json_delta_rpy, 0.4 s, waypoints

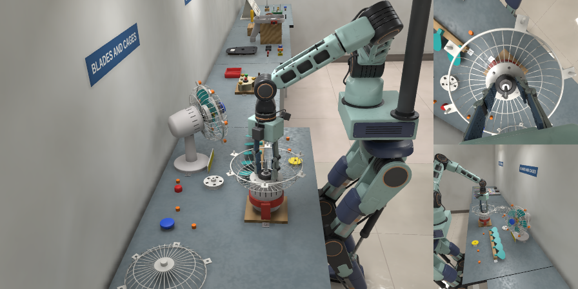R 385 329 160, 0 1 -100, -82 57 0, 52. Base. Camera 376 1495 863, 12 -88 -46, -99 -11 -6

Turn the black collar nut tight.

{"arm": {"position": {"x": -1.6, "y": -4.2, "z": 0.0}, "rotation": {"roll": -0.4, "pitch": -0.1, "yaw": -48.8}, "grip": 0.31}}
